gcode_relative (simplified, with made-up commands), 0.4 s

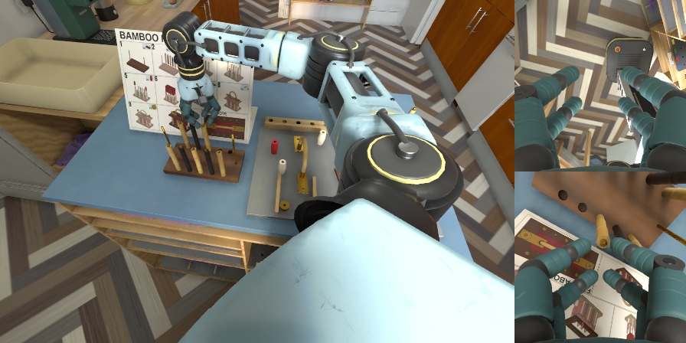R 540 -345 127, 1 3 -100, 45 89 3, 17, tips 19 -16 130, 19 17 131, -19 11 129, -19 -10 129. L 345 279 370, 0 0 -100, 0 -100 0, 40, tips 19 28 131, 19 -28 131, -19 -28 131, -19 28 131. Base. Head -51 54. Camera 102 -57 565, 37 -45 -81, -77 -63 0

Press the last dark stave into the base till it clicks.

T1 G91 G1 X-70.8 Y-73.4 Z16.5 A-1.6 B0.5 C0.0 S39.4
T1 M100 (thumb) 0.0 -5.8 0.7
T1 M100 (index) 0.0 3.0 0.0
T1 M100 (middle) 0.0 8.1 1.0
T1 M100 (ring) 0.0 -7.9 1.1
T2 G91 G1 X-1.1 Y0.7 Z0.2 A0.0 B0.0 C0.0 S40.2
